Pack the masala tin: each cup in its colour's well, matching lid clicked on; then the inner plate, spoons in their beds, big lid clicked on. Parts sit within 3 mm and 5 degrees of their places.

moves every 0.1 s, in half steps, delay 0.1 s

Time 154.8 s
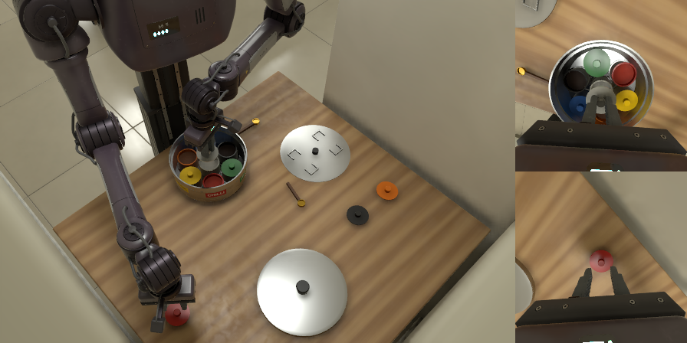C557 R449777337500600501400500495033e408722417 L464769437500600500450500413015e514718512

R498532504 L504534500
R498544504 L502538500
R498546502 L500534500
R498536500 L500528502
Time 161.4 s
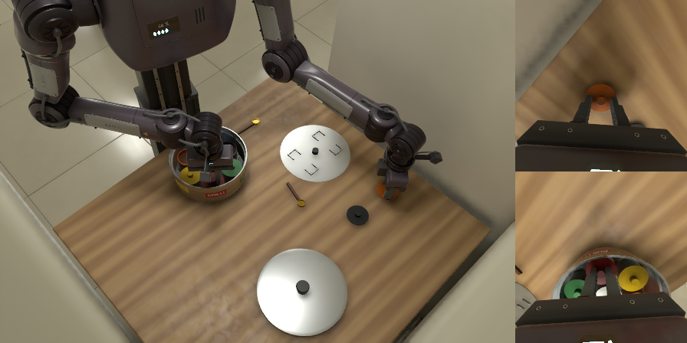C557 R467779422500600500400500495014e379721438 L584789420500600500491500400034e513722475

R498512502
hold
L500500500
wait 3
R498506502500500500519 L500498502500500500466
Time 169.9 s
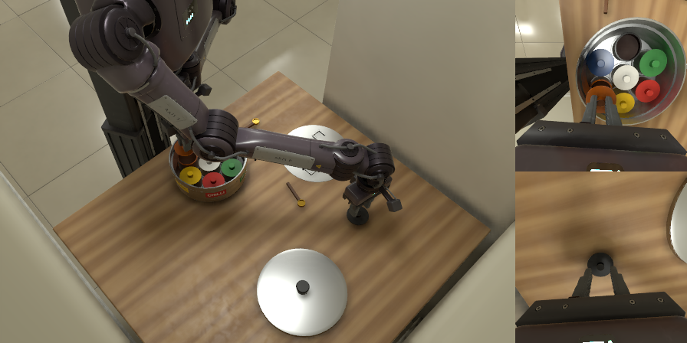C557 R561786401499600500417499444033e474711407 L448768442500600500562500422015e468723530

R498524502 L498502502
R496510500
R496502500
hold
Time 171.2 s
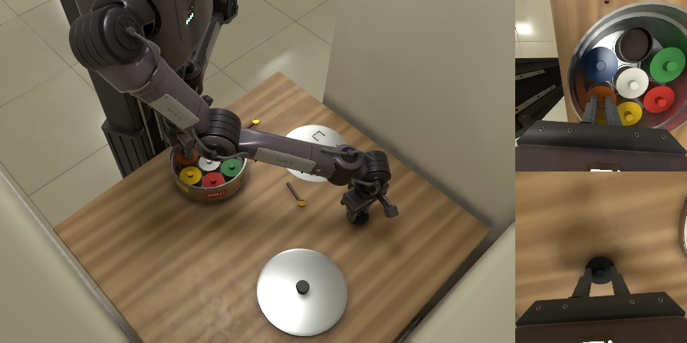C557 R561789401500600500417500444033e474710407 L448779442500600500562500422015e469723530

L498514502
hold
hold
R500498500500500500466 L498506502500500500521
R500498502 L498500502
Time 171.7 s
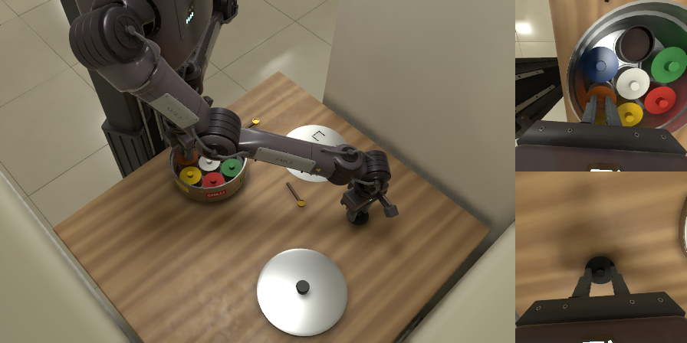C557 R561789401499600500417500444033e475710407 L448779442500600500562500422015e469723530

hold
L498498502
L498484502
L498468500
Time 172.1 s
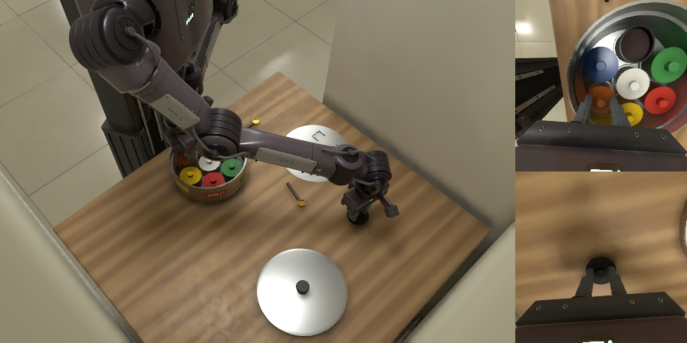C557 R562789401499600500417500444015e475710407 L448779442500600500562500422036e469723530

L502452500
L510442501500498500500
L539452508500494500500
L571470514502490500500
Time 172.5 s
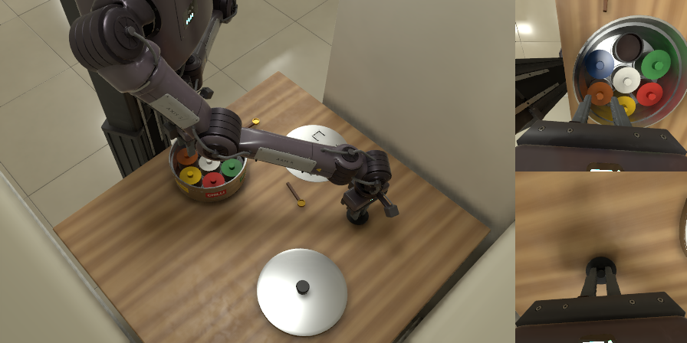C557 R562789401499600500417500444014e475710407 L451768442499600499563500422036e468723532

L591486519502486500500
L599494520500484498500
L601498520500482498500
L603498520500480498500e472498502
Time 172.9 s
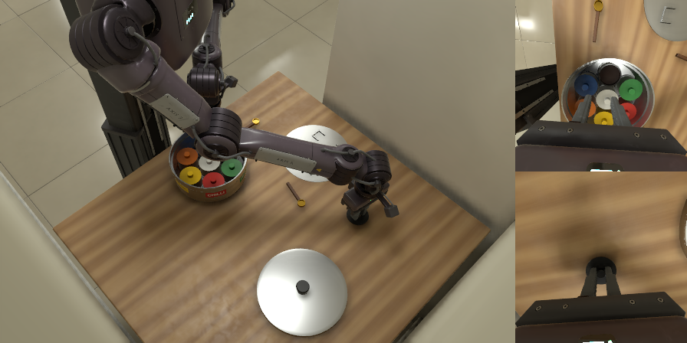C557 R562789401499600500417500444014e475710407 L471765446500600500571500430036e464722536

L601498518500478500500e473500490
L601500518500478500500e485504481
L603500518500478498500e494506472
L603498518500476498500e500506466
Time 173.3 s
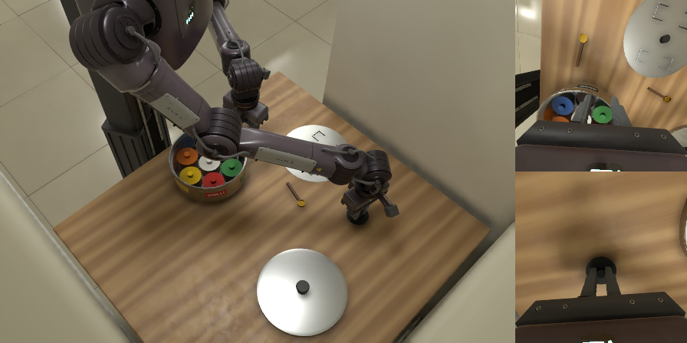C557 R562789401499600500417500444014e475710407 L494765451499600500582501442036e460723532

L603498518500476498500
R498496502 L603498518500476498500
R498486502 L601498518500478498500
R496472500 L601498518500478498500
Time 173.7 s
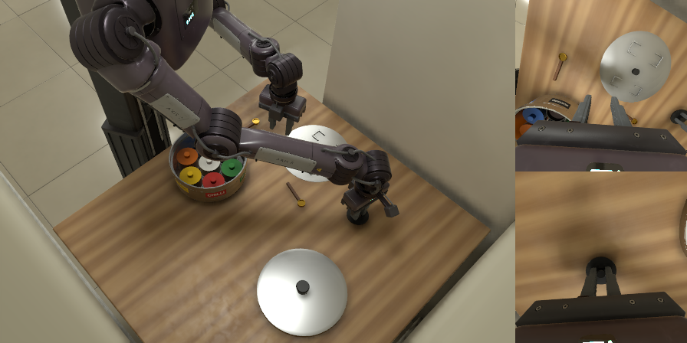C557 R562789402499600500417500444014e474710407 L518765454499600499591500458036e463724524

R496450500 L601498518502480500500
R494432502 L601496518502482500500
R485434511500498500500 L601496518500482498500
R469450524500496500500 L597498518500484498500
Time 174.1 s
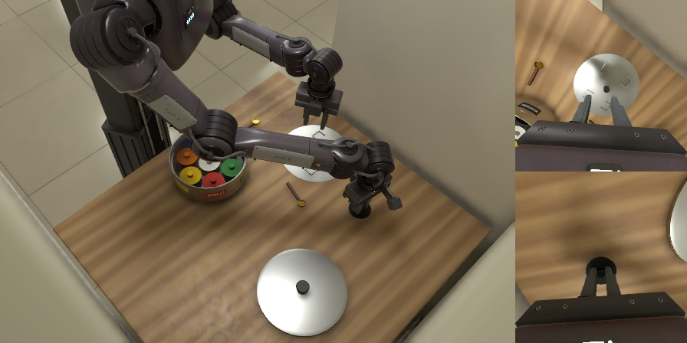C557 R561777402500600500417500444014e470713408 L541765458499600500596501472036e473724515

R446464541500492502500 L575498514500488498500
R427476556500490502500 L551496511
R418486565500488500500 L522496507500498498500
R416490565500486500500
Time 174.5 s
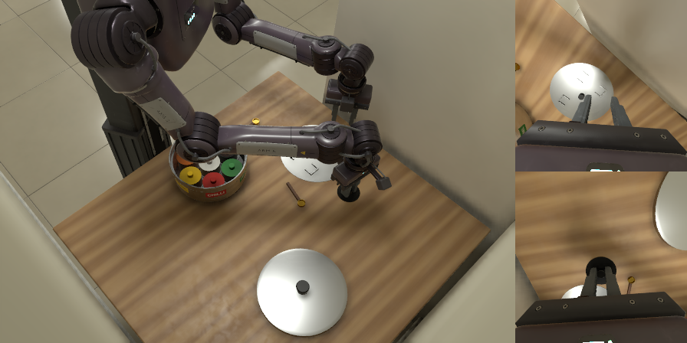C557 R549770411500600500421500439014e456720413 L556765461499600500598501479036e481722511

R416492565500484502500
R418492565500482502500
R420492565500482502500
R420492565500482502500 L500500500
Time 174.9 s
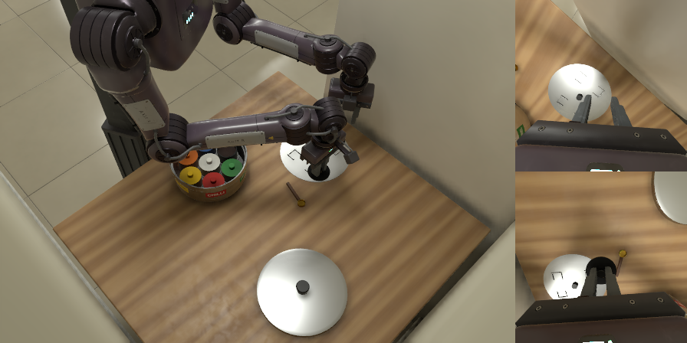C557 R531768426500600500429500429014e440723415 L556765461500600500598500480036e481722511

R417492563500482500500
R418492565502484500500e440502503
R418492565502484502500e446500501
R419492563500484502500e453498493
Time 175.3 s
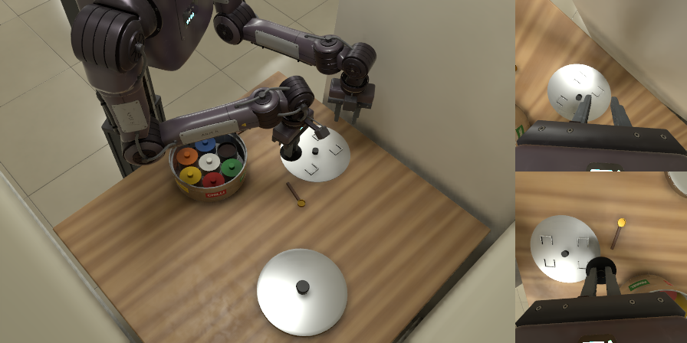C557 R514766440500600500439500421014e426724414 L556765461500600500598500479036e481722511

R421492563500486500500e459496486
R425492558500488500500
R439492546500492502500
R458494532500494502500
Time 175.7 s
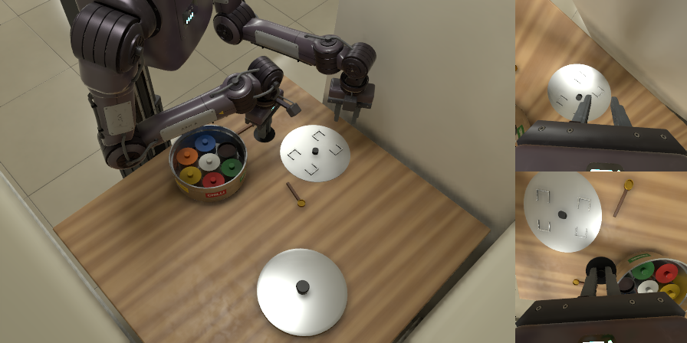C557 R497765453500600499448500415014e419723410 L556765461500600500598500479036e481722511

R479498517
hold
R498500500
hold
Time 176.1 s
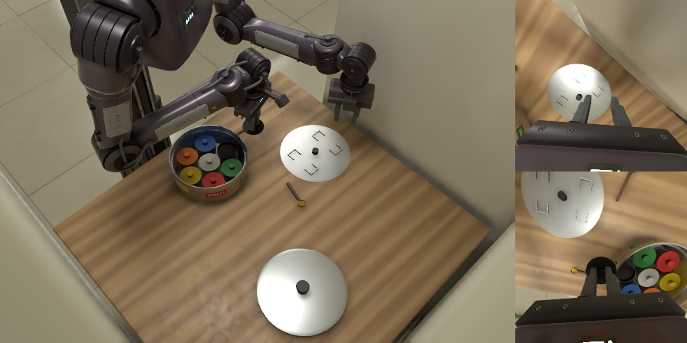C557 R493764456499600500449499414014e418723409 L556765461500600500598500479036e481722510

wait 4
L498498500
hold
hold
B496497500
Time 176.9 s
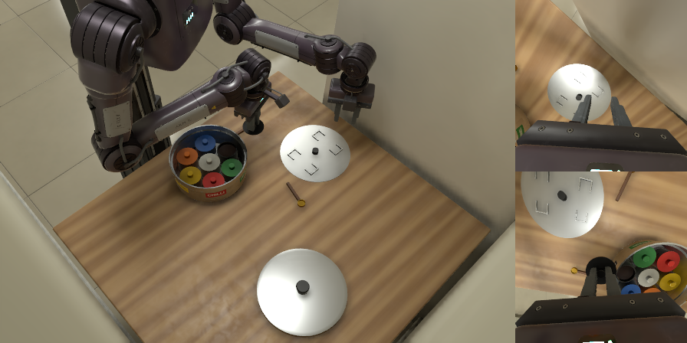C557 R493764456499600500449499414014e418723409 L556765461500600500598500479036e481722511

B487489499
B476480498
B468474498
R486496495502500498500 B468474498
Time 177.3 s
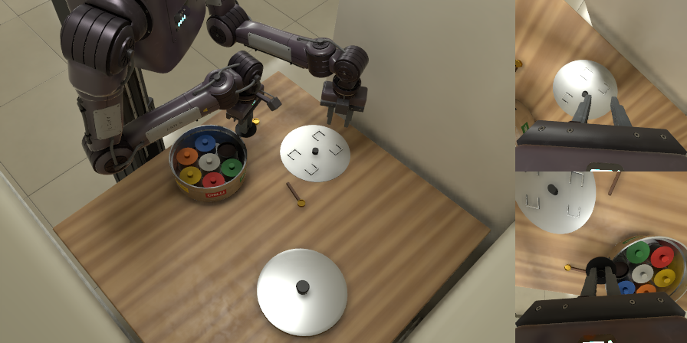C557 R483764452499600499449499414014e406723404 L545765457500600500598500479036e470722506

B477481498
B490491499
hold
hold
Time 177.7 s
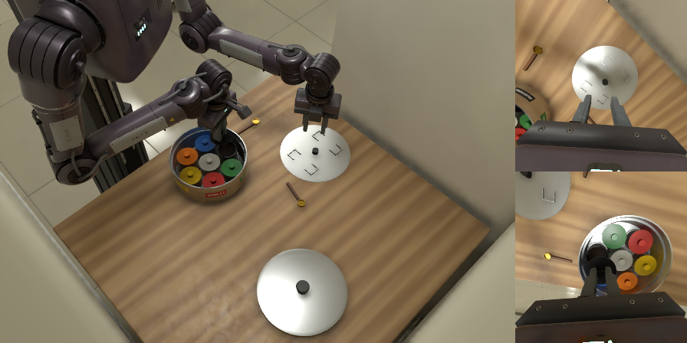C557 R473764448500600500448500414014e399723402 L536764453501600500598500479036e463722503

hold
hold
hold
hold
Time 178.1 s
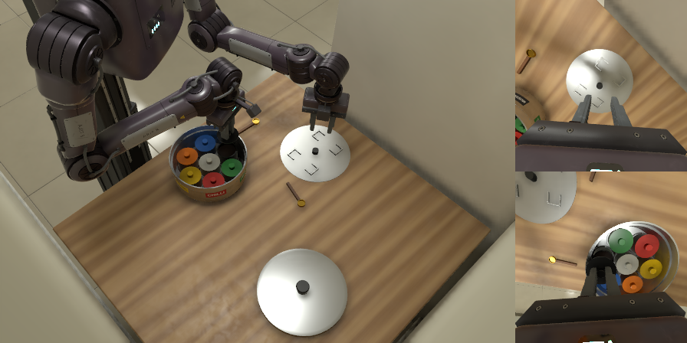C557 R475764449499600500448500414014e399723402 L538765453500600500598500479036e463722503

hold
hold
hold
R500508500 L500522502
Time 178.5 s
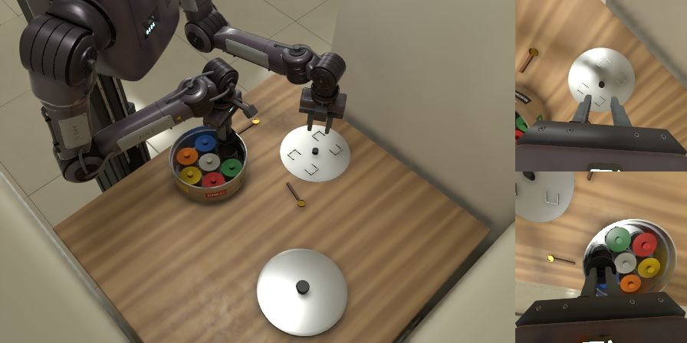C557 R475764448499600500448500414014e399723402 L538765453500600500598500479036e463722503

R498516498 L498548500
R498516496 L498568498
R500512498 L500576498
R500510500 L500576500
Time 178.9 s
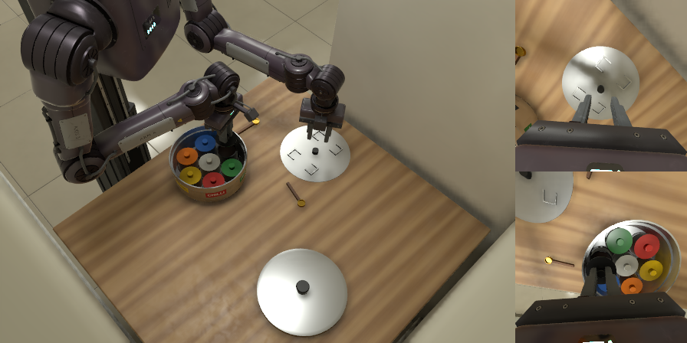C557 R475768448499600500448500414014e399723402 L538779453500600500598500479036e462722502

R498508502 L500566502
L498546502
R498500500 L498526500
L496510500
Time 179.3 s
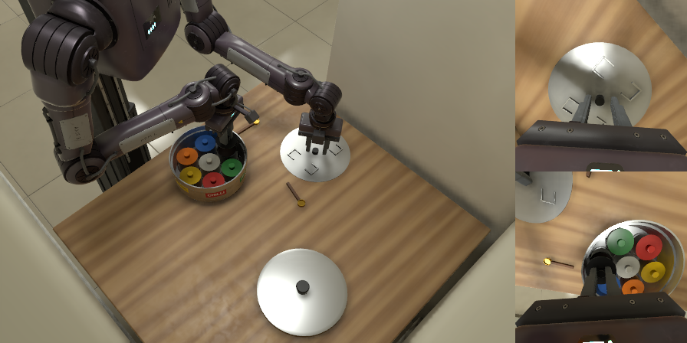C557 R475769448499600500448500414014e399723401 L538790453500600500598500479036e462722501

hold
L498500500
hold
R498502500
R496518502
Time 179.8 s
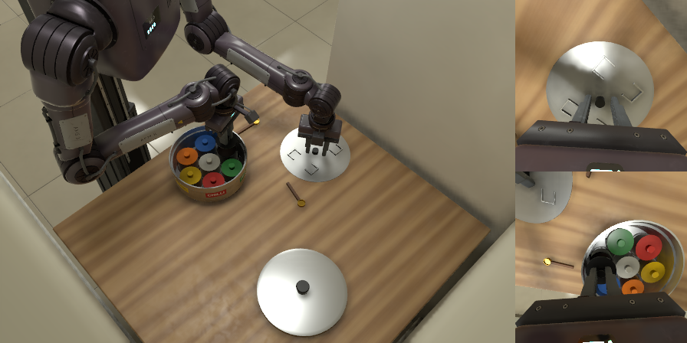C557 R475769448499600500448500414014e399723401 L538791453500600500598500479036e462722501

R496534502
R498536500
R498534500
R498528500
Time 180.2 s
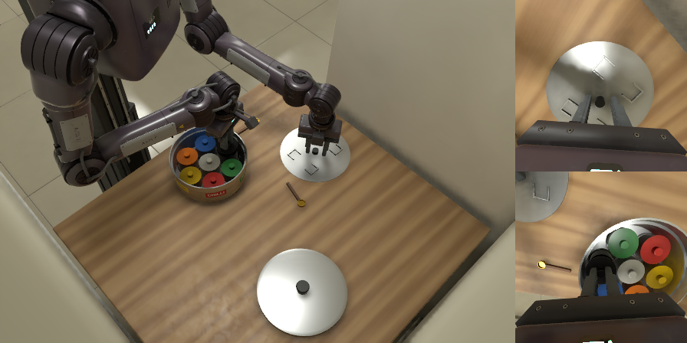C557 R475777448499600500448500414014e400723400 L538791453500600500598500479036e462722501

R498520500
R498516500
R498514500
hold
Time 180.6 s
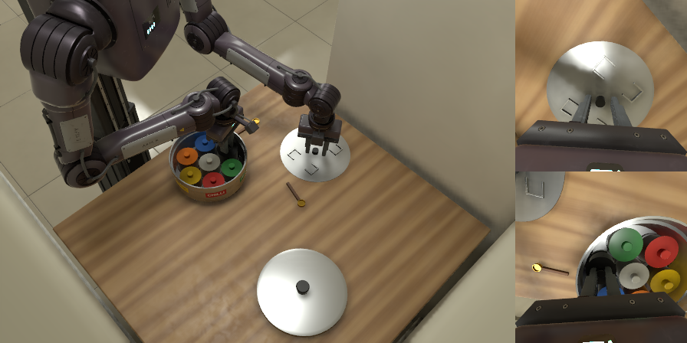C557 R475779448500600500448500414014e400723399 L538791453500600500598500479036e462722501

R498514500
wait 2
R498506500500500500518 L498498502500500500464
R498502500
R498500500
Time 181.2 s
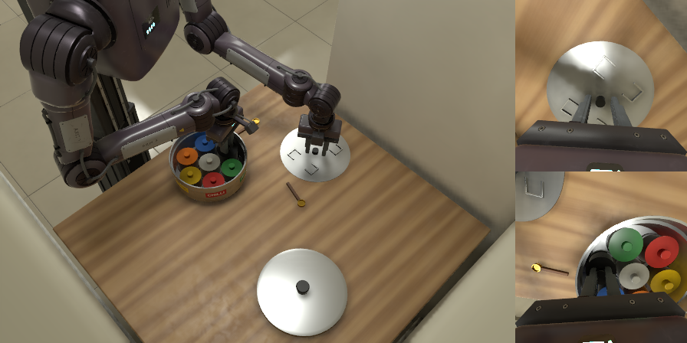C557 R475779448499600500448500414014e400723399 L538791453500600500598500479036e462722501

hold
L498498500
hold
L498490500
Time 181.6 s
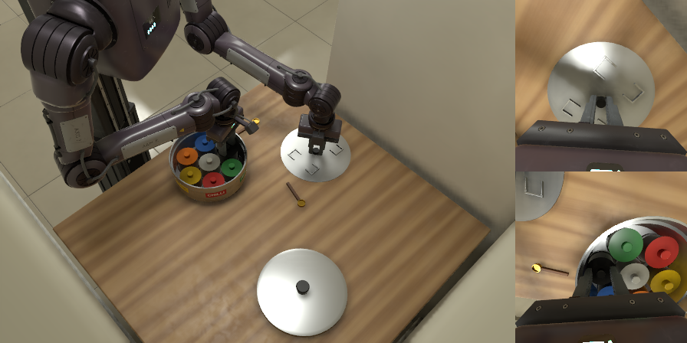C557 R475779448500600500448500414032e400723399 L538791453500600500598500479017e462722501

L498480500
L498456500
R498498500 L498434502
R498488500 L490430509500502500500
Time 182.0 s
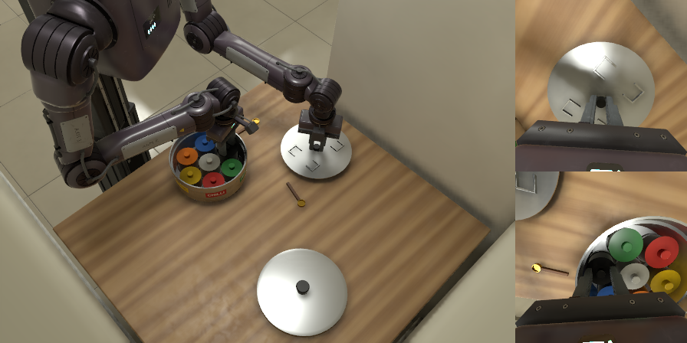C557 R475779448499600500448500414032e400723399 L538782453500600500598500479017e462722502

R498472502 L479440519500506500500
R498452502 L456454543500518500500
R500440500 L437466562500528500500
R512450491500504500500 L430476570500534502500
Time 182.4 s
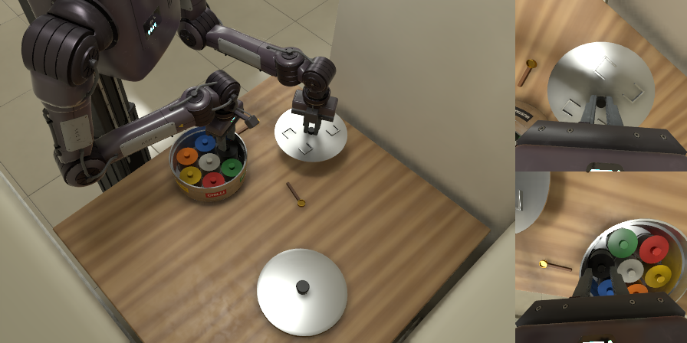C557 R475770448500600500448500414032e399723401 L530771462501600499594499467017e452724510

R529468478500508500500 L432482568502536502500
R554488463500516500500 L436488564502536500500e424494528
R575504452500524500500 L436488564500536500500
R581512447500528500500 L432486566500536502500
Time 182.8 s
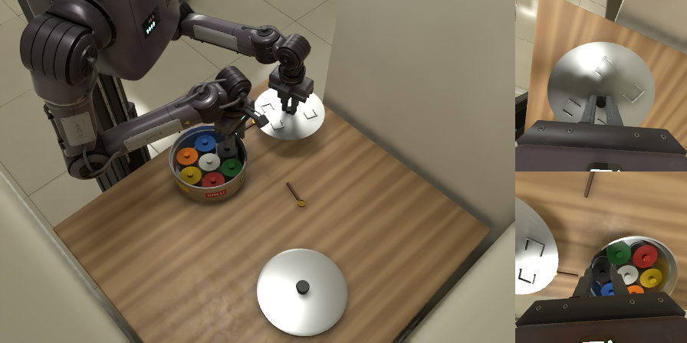C557 R487767441499600501439500421032e405724406 L515768476500600499581499442017e434723517

R579516447500530500500 L432484566502534500500
R579516447498532498500 L443486555502524500500
R579516445498532498500 L458490538500514500500
R579518445500532500500 L479496519
